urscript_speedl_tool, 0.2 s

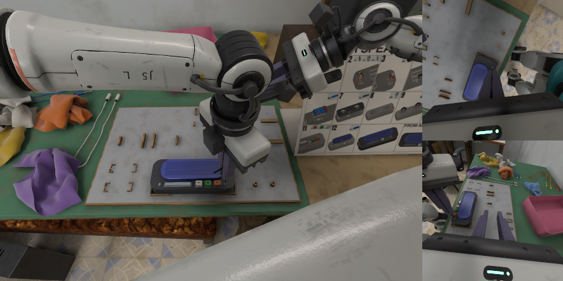R 72 328 365, -78 63 4, 3 -3 100, 26. L 33 399 206, 0 100 0, 53 0 -85, 2. Base. Head -21 54. Camera 514, 0 81 59, 100 0 0

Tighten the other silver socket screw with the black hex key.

speedl(in_tool([0.000, 0.000, 0.000, 0.00, 0.00, 0.00]), a=5) # right
rq_move(203) # right
speedl(in_tool([-0.002, -0.003, 0.000, -0.01, 0.01, 2.03]), a=5) # left
rq_move(255) # left
set_base([0.000, 0.000, 0.00])
set_head([0.00, 0.00])
